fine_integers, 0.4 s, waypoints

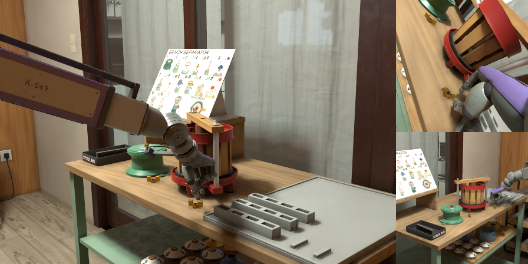R 669 18 45, 11 -17 -98, 83 55 0, 7, tips 15 29 122, 15 66 123, 6 36 87, -9 31 79, -18 32 70. Base. Camera -13 -948 456, 56 80 -20, 82 -58 -2
66936,1821,4535,13994,26043,-1451,661,1519,2930,12167,1524,6561,12267,642,3621,8652,-865,3116,7852,-1830,3192,7034,0,0,0

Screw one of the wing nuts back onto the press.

67009,2008,2029,13560,26258,-1415,689,1532,2911,12171,1506,6562,12290,666,3679,8657,-867,3110,7822,-1762,3242,7014,6,52,1
